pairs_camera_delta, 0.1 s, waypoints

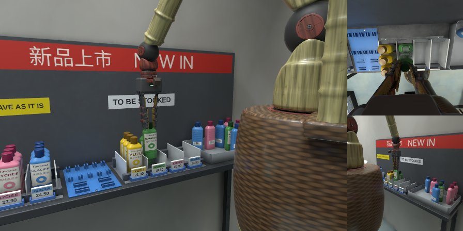R -96 29 930, 0 99 16, 87 -8 48, 26. Base. Camera 368, 0 -99 -16

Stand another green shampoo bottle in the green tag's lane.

position x=+0 y=+14 z=+7 rotation rx=+0.0 ry=+0.4 rz=+0.1 grip=-7 | base forward=+0 left=+0 turn_left=+0.0
